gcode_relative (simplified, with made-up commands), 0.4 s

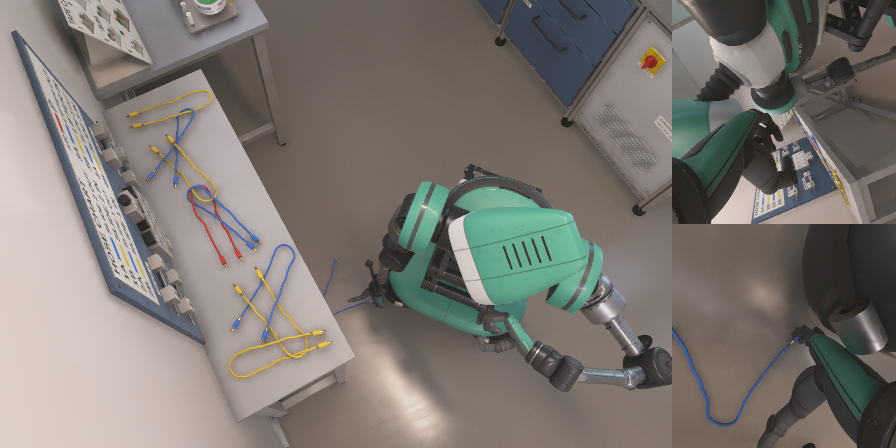R 244 -328 66, 53 -52 -67, -43 51 -74, 96, tips 15 -36 106, 24 130 107, 3 129 109, -12 131 104, -30 124 84. L 385 18 910, 35 -89 -30, 93 37 0, 14, tips 18 -26 106, 17 -68 108, 6 -43 74, -10 -40 66, -21 -39 60. Base. Camera 713 -179 2209, -32 -17 -93, -40 92 -2

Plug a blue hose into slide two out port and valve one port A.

T1 G91 G1 X11.0 Y1.2 Z-3.3 A6.8 B4.2 C0.9 S96.0
T1 M100 (index) -2.0 -0.7 -0.6
T1 M100 (middle) 0.0 0.1 -1.0
T2 G91 G1 X0.0 Y0.0 Z0.0 A0.0 B0.0 C0.0 S14.2
